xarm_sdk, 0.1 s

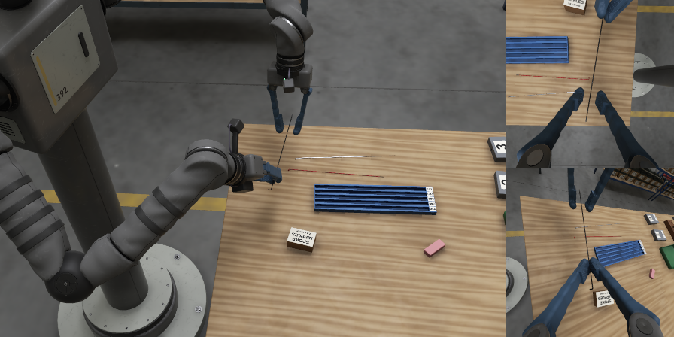R 544 52 123, 30 64 -70, 86 13 49, 0. L 522 213 123, 7 -24 -97, -99 -15 -4, 25. Camera 860 -740 1113, -28 60 -75, 92 38 -4
right.set_servo_cartesian([544.2, 51.7, 122.9, 145.4, -31.1, 118.0])
right.set_gripper_position(2)
left.set_servo_cartesian([521.9, 213.2, 123.1, -177.8, -14.1, -82.1])
left.set_gripper_position(173)

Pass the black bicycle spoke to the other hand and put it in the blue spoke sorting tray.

right.set_servo_cartesian([545.1, 52.2, 122.9, 145.6, -31.2, 117.4])
right.set_gripper_position(0)
left.set_servo_cartesian([520.2, 224.3, 143.9, -177.8, -14.1, -82.1])
left.set_gripper_position(393)
